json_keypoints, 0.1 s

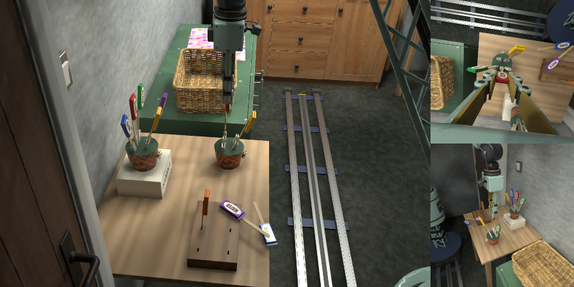R 631 -556 1053, 0 1 -100, -24 97 1, 31. Base. Camera 303 482 1687, 27 -75 -61, -94 -34 1
{"arm": {"points": [631.0, -556.6, 1173.5, 636.6, -580.3, 1053.3, 624.4, -531.1, 1053.7]}, "base": [0.0, 0.0, 0.000]}

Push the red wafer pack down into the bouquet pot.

{"arm": {"points": [631.7, -555.9, 1171.9, 637.3, -579.3, 1051.7, 625.4, -531.1, 1052.0]}, "base": [0.0, -0.1, 0.000]}
